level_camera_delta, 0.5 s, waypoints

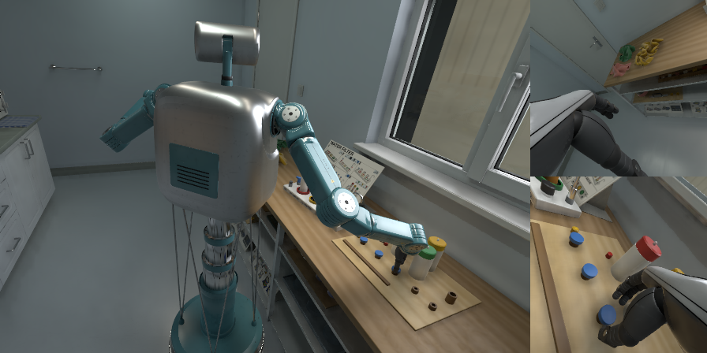R 550 688 772, 0 100 -1, 59 0 80, 49, tips 15 15 125, 23 78 126, 6 79 126. L -449 460 1407, 0 100 0, -38 0 -92, 96, tips 15 12 123, 21 -106 124, 4 -106 125. Base. Camera 741, 4 43 90, 100 -8 0

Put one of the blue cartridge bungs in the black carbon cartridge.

R501516501500500500493t500503499i500497499m500497500 L500500500 B500500500
